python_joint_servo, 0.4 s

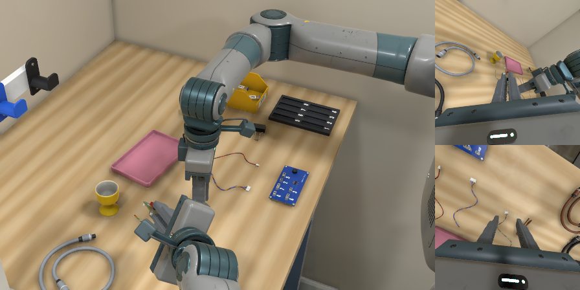R joints 85 18 -84 102 -93 93 -104, 555 2 44, -1 3 -100, -15 99 4, 50. L joints 84 65 -92 130 58 -24 -95, 595 140 148, 54 -73 -43, -22 -61 76, 6. Torso joints 694. Camera 339 811 886, 17 -76 -63, -97 -26 4
right.servo_j([1.483, 0.307, -1.467, 1.782, -1.624, 1.629, -1.822])
right.gripper.move(0.050)
left.servo_j([1.473, 1.141, -1.605, 2.260, 1.016, -0.413, -1.654])
left.gripper.move(0.006)
torso.move(0.694)

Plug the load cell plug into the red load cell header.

right.servo_j([1.463, 0.297, -1.503, 1.794, -1.670, 1.623, -1.880])
left.servo_j([1.469, 1.144, -1.611, 2.259, 0.985, -0.394, -1.696])
left.gripper.move(0.000)
